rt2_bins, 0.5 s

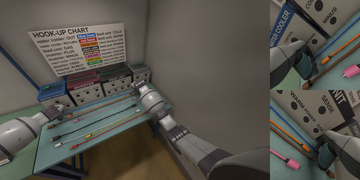R 834 -188 18, 16 -26 -95, 96 25 9, 0, tips 24 43 133, 27 73 135, 9 54 92. L 672 485 20, 1 31 -95, -97 -24 -8, 0, tips 24 -46 132, 27 -72 134, 9 -54 92. Base. Camera 130 -17 736, 70 -15 -69, -21 -98 0

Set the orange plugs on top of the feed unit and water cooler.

0 128 129 116 129 129 128 241 128 124 128 127 132 129 128 128 128 128 128 116 128 128 128 255 128 129 128 128 127 128 128 128 129 128 128 128
